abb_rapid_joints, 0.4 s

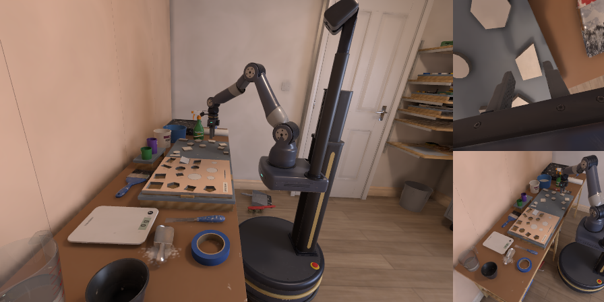R joints 38 43 76 0 60 -27, 458 -312 98, 0 0 -100, -19 -98 0, 43. Torso joints 433. Base. Camera 414 1051 484, -4 -94 -34, -100 2 7
MoveAbsJ [38.1,43.2,76.3,0.1,60.3,-27.3], vmax, fine, tool0;
g_MoveTo 43.4;
Set_torso [432.5];
Set_base [0.0,0.0,0.0];

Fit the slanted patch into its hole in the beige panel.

MoveAbsJ [38.2,45.6,77.4,0.1,56.9,-27.3], vmax, fine, tool0;
Set_base [0.0,-0.1,0.0];
